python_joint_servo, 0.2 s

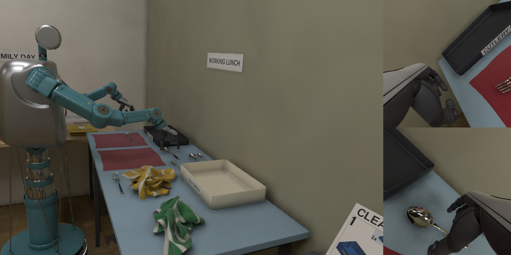R joints 61 23 -48 55 35 -56 26, 677 -251 37, 0 1 -100, 100 -3 0, 56, tips 15 -1 124, 15 95 125, 6 44 75. L joints 36 36 -25 107 29 -85 30, 536 269 104, 0 0 -100, -100 0 0, 11, tips 17 -28 106, 18 -66 108, 7 -44 74. Torso joints 344. Base. Camera 160 -1744 551, 38 89 -24, 92 -38 5
right.servo_j([1.067, 0.400, -0.845, 0.958, 0.603, -0.983, 0.457])
right.gripper.move(0.056)
right.move_thumb(0.015, -0.001, 0.124)
right.move_index(0.015, 0.095, 0.125)
right.move_middle(0.006, 0.044, 0.075)
left.servo_j([0.635, 0.628, -0.430, 1.871, 0.508, -1.485, 0.523])
left.gripper.move(0.011)
left.move_thumb(0.017, -0.028, 0.106)
left.move_index(0.018, -0.066, 0.108)
left.move_middle(0.007, -0.044, 0.074)
torso.move(0.344)
base.move(0.000, 0.000, 0.000)

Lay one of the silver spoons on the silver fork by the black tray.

right.servo_j([1.066, 0.400, -0.845, 0.950, 0.617, -0.971, 0.431])
right.gripper.move(0.040)
right.move_thumb(0.015, 0.010, 0.115)
right.move_index(0.015, 0.082, 0.112)
right.move_middle(0.006, 0.044, 0.074)
left.gripper.move(0.012)
left.move_index(0.018, -0.065, 0.108)
left.move_middle(0.007, -0.044, 0.073)
